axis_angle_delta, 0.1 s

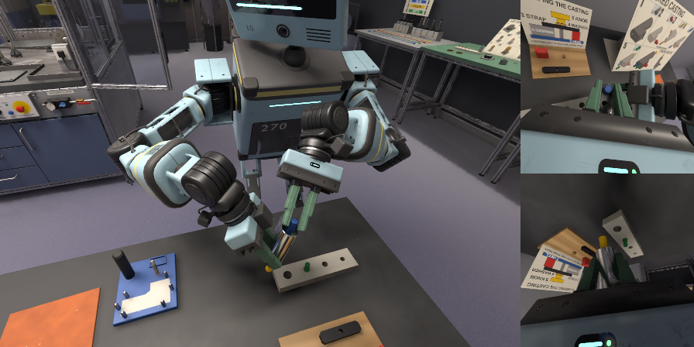R 613 -184 125, 27 51 -82, -94 30 -12, 31. L 611 -150 212, 65 -46 -61, -36 -89 29, 20. Base. Camera 895 -279 564, -77 17 -62, 22 98 0

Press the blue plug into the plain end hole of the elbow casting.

right position: -0.1 0.0 -0.1; rotation: 0.85 0.53 -0.08 0.2; gripper: 0.0
left position: -0.1 0.1 0.1; rotation: 0.09 0.92 -0.38 0.1; gripper: 3.0
